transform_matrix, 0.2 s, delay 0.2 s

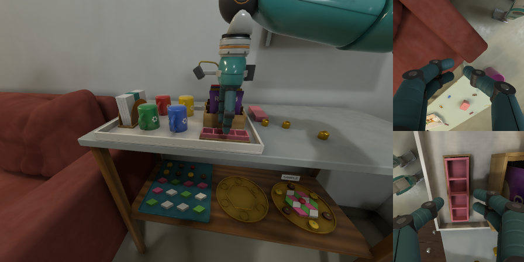R 457 -196 55, 1 0 -100, 90 -45 1, 44, tips 0 -31 146, 12 30 147, -12 30 147. L 419 401 206, 1 0 -100, -97 -24 -1, 13, tips 0 16 146, 12 -14 147, -12 -14 147. Base. Head -18 28. Camera 187 -28 193, 84 -27 -47, -31 -95 0
right matrix: 0.445 0.895 0.005 0.457 0.895 -0.445 -0.005 -0.196 -0.002 0.007 -1.000 0.055; gripper: 0.044; thumb: 0.000 -0.031 0.146; index: 0.012 0.030 0.147; middle: -0.012 0.030 0.147
left matrix: 0.240 -0.971 0.011 0.419 -0.971 -0.240 0.004 0.401 -0.001 -0.012 -1.000 0.206; gripper: 0.013; thumb: 0.000 0.016 0.146; index: 0.012 -0.014 0.147; middle: -0.012 -0.014 0.147
base: 0.000 0.000 0.000
head: -0.316 0.489

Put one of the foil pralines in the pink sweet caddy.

right matrix: 0.425 0.904 0.033 0.452 0.905 -0.426 0.000 -0.206 0.014 0.030 -0.999 0.075; gripper: 0.034; thumb: 0.000 -0.025 0.146; index: 0.012 0.025 0.147; middle: -0.012 0.024 0.147
left matrix: 0.240 -0.971 0.011 0.419 -0.971 -0.240 0.004 0.401 -0.001 -0.011 -1.000 0.206
